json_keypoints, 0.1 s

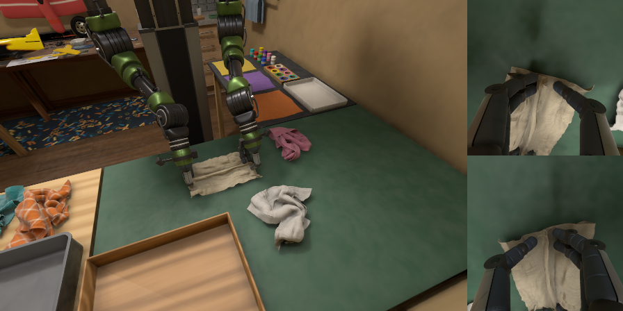R 474 -79 20, -2 0 -100, -100 1 2, 24, tips 0 -21 145, 12 20 146, -12 20 147. L 476 151 20, -2 0 -100, 99 16 -2, 25, tips 0 21 146, 12 -20 147, -12 -20 147. Base. Camera 986 -65 600, -68 21 -70, 32 95 -4
{"right": {"points": [477.3, -79.2, 139.5, 496.4, -79.3, 19.0, 452.4, -78.9, 20.0], "thumb": [0.0, -21.2, 145.3], "index": [11.5, 19.7, 146.4], "middle": [-11.5, 20.2, 146.7]}, "left": {"points": [478.8, 151.3, 139.8, 498.3, 154.4, 19.3, 454.4, 147.1, 20.2], "thumb": [0.0, 21.4, 145.6], "index": [11.5, -20.0, 146.8], "middle": [-11.5, -20.4, 147.0]}, "base": [0.0, 0.0, 0.000]}

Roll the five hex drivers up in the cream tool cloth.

{"right": {"points": [477.4, -79.2, 139.5, 495.6, -79.3, 19.0, 453.4, -78.9, 20.0], "thumb": [0.0, -18.7, 145.3], "index": [11.5, 17.2, 146.4], "middle": [-11.5, 17.7, 146.6]}, "left": {"points": [479.4, 151.5, 139.1, 498.0, 154.4, 18.7, 456.0, 147.4, 19.6], "thumb": [0.0, 19.0, 145.6], "index": [11.5, -17.5, 146.8], "middle": [-11.5, -17.4, 147.0]}, "base": [0.0, 0.1, 0.000]}
